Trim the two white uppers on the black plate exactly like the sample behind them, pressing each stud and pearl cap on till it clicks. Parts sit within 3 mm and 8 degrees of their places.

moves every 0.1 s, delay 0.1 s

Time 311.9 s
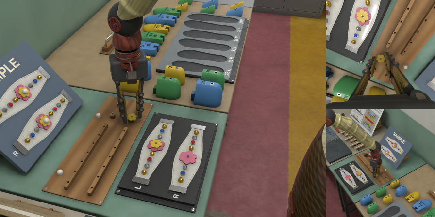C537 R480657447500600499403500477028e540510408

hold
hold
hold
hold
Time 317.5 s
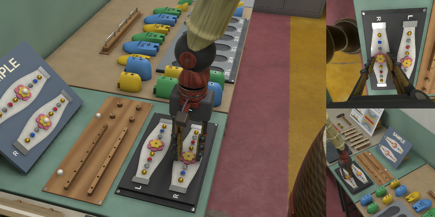C537 R517656407500600500404500529038e557491388

R501497499
R501494499
R501489500
R500485500
R495485500
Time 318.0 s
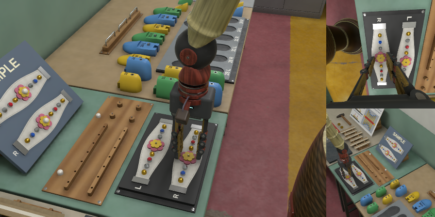C537 R517653407500600500404500529038e559489387

R487488498
R478492497500500500487
R468495496
R460498495
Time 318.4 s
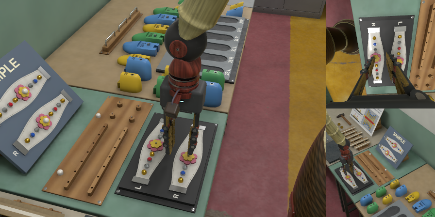C537 R510650406500600500404500529038e558488385

R452499493
R447498493
R446498492
R446497493
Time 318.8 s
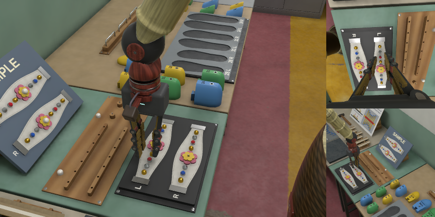C537 R489650404501600501404500529025e548493383

R446498493
R446498493
R446498493
R447499493
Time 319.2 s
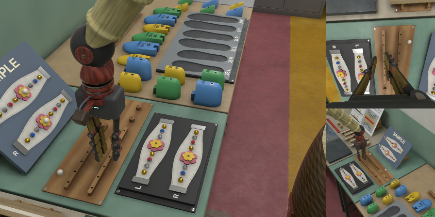C537 R466650401501600500404501529025e536501382

R450501494
R457504495
R465506496
R475507497499500501500
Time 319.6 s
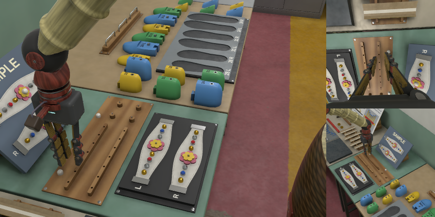C537 R446652399501600501404501529025e525511380

R484505498
R492502500
R498500500
hold
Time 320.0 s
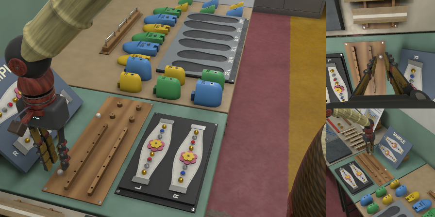C537 R439654398501600500404501529025e521518380

hold
hold
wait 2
R501498502
hold
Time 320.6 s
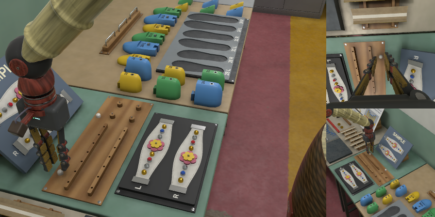C537 R439654398500600500404500529025e521518380

hold
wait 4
R502503500
R502509500
R502512500
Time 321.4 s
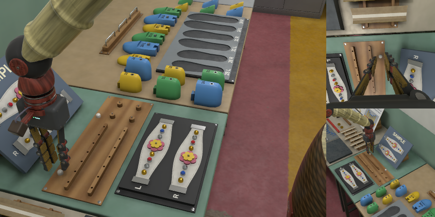C537 R439655398500600500404500529025e520519380

R501510501
R502506501
R502503501
R501500500
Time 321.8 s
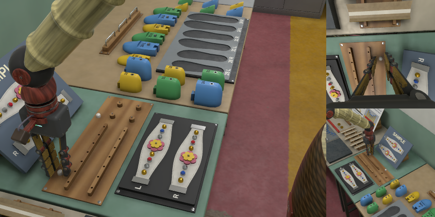C537 R439660398500600500404500529025e519521380

R501499500
R501498500500500500475
hold
R501498501
hold
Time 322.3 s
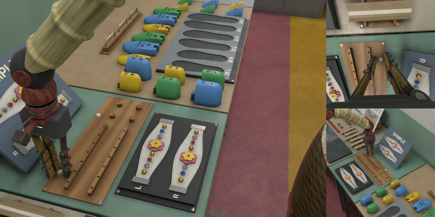C537 R439660398500600500404500529025e519522380

hold
hold
hold
hold
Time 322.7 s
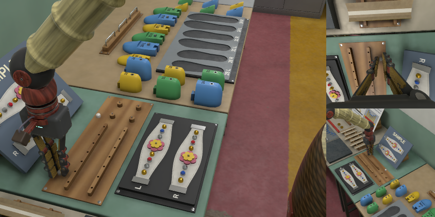C537 R439660398500600500404500529012e519522380

hold
hold
hold
hold
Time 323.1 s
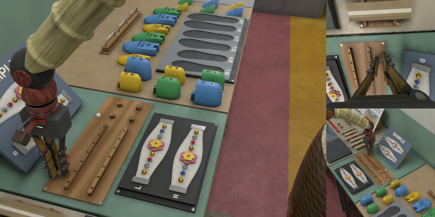C537 R439660398500600500404500529011e519522380

R501494500
R502489500
R502481501
R503477501
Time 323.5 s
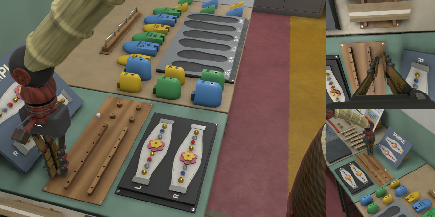C537 R439658398500600500404500529011e520520380

R505477501
R509483501
R518491503
R526496504
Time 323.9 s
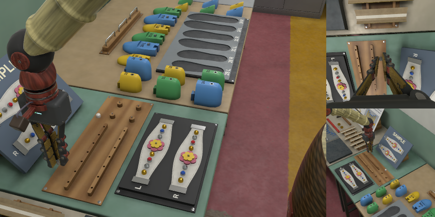C537 R442650398500600500404500529011e524513380

R536498505
R543498506
R549498507
R552498508
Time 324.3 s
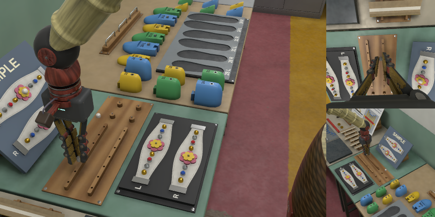C537 R455650400500600500404500529011e530507381

R553499507
R552499507
R552499507
R552499508
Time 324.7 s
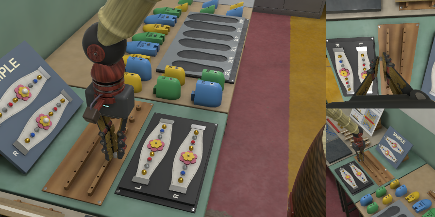C537 R476650402499600500404500529011e541498382

R552499507
R552499507
R550499506
R546499506
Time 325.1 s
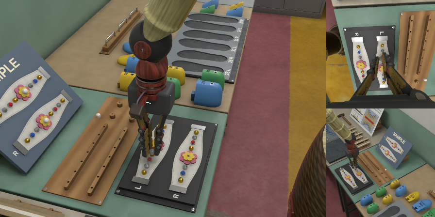C537 R500650405499600499404500529011e554490385

R539499505
R531500504
R521500503
R513499502
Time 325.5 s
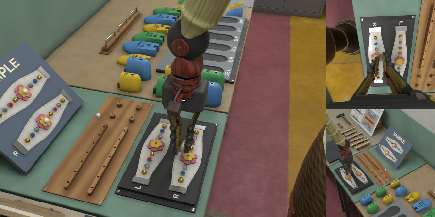C537 R515650407500600499404500529011e560487386

R506499501
hold
hold
hold
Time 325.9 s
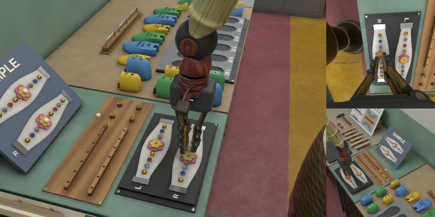C537 R517650407500600500404500529011e561487386

hold
hold
R501498499
hold
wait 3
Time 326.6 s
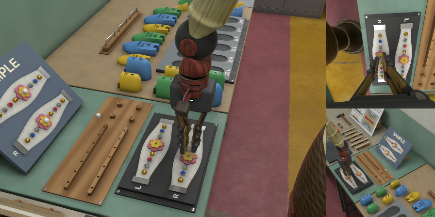C537 R517650407500600500404500529011e561487386

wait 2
R501502500
R501505500
R501506501
R501505501
R501505500
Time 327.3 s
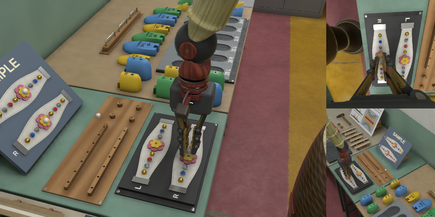C537 R517652407500600499404501529011e559488387

R501505500501500501500
R500506500
R501508500
R501510500
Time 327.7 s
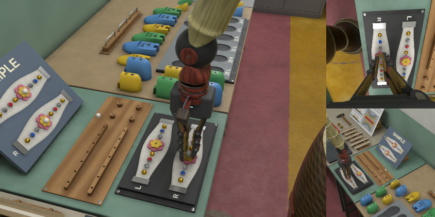C537 R517655407500600500404500529011e558490387

R501512500
R501513500
hold
hold
